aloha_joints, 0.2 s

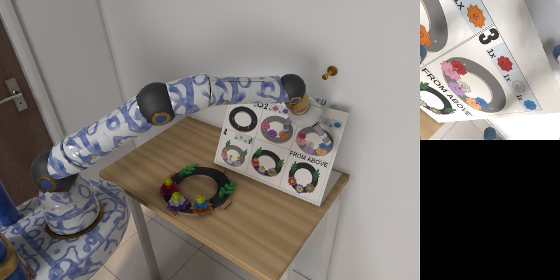R joints 53 55 26 50 8 47 13, 680 -409 224, 65 1 -76, 38 -87 32, 142, tips 0 -82 147, 71 41 147, -71 41 146. Torso joints 516. Base. Camera -163 -756 777, 61 57 -56, 64 -77 -8
[0.921, 0.955, 0.451, 0.874, 0.146, 0.824, 0.230, 1.00, 0.000, -0.082, 0.147, 0.071, 0.041, 0.147, -0.071, 0.041, 0.146, 0.516, 0.000, 0.000, 0.000]

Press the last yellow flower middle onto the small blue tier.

[0.931, 0.952, 0.456, 0.911, 0.151, 0.792, 0.218, 1.00, 0.000, -0.083, 0.147, 0.071, 0.041, 0.146, -0.071, 0.041, 0.146, 0.516, 0.000, 0.000, 0.000]
